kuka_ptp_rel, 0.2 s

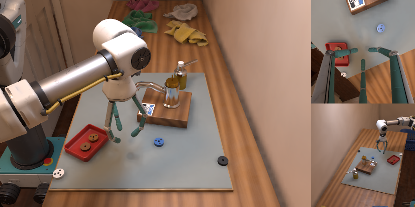R joints 122 69 -98 108 -81 97 -82, 508 -310 94, -1 0 -100, 51 -86 -1, 40, tips 0 -26 199, 23 13 200, -23 13 200. Torso joints 171. Base. Camera 608 -860 654, -1 77 -63, 100 1 -1

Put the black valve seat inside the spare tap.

PTP_REL {A1 -0.76, A2 -4.71, A3 -1.00, A4 -9.01, A5 -0.32, A6 -1.00, A7 -4.52}
GRIP(39.3)
SET_torso({t1 1.5})
